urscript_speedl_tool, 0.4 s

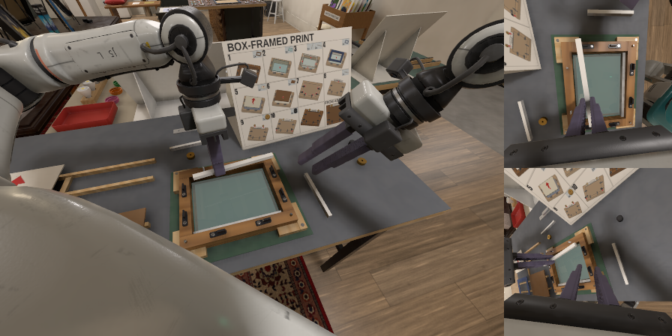R 126 296 261, -52 84 14, 81 54 -22, 30. L -80 337 284, 4 99 -10, 35 -10 -93, 11. Base. Camera 425, 0 77 64, 100 0 0

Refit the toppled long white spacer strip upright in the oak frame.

speedl(in_tool([-0.014, -0.049, -0.009, 0.45, 0.25, 0.32]), a=5) # right
rq_move(195) # right
speedl(in_tool([0.097, 0.080, -0.022, -0.58, 0.16, -0.63]), a=5) # left
rq_move(239) # left
set_base([0.000, 0.000, 0.000])
